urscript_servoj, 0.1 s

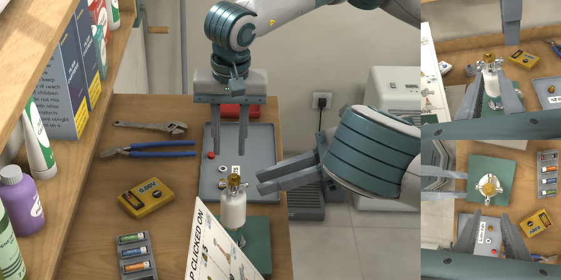R joints 117 3 -112 61 -57 87 134, 693 17 1079, 0 0 -100, 99 15 0, 36. L joints 115 10 -118 130 45 -100 134, 619 51 1030, 89 16 -43, 18 -98 0, 26. Torso joints 640. Base. Camera 554 853 1775, 16 -76 -62, -98 -20 -1
servoj([2.0463, 0.0516, -1.9552, 1.0690, -0.9940, 1.5164, 2.3306]) # right
rq_move(184) # right
servoj([2.0135, 0.1697, -2.0601, 2.2756, 0.7897, -1.7518, 2.3424]) # left
rq_move(204) # left
set_torso([0.640])
set_base([0.000, 0.000, 0.0000])

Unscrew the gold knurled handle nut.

servoj([2.0744, -0.0224, -1.9983, 1.0439, -0.9245, 1.4918, 2.7173]) # right
servoj([2.0127, 0.1696, -2.0607, 2.2750, 0.7887, -1.7512, 2.3423]) # left
set_base([0.000, 0.000, 0.0003])
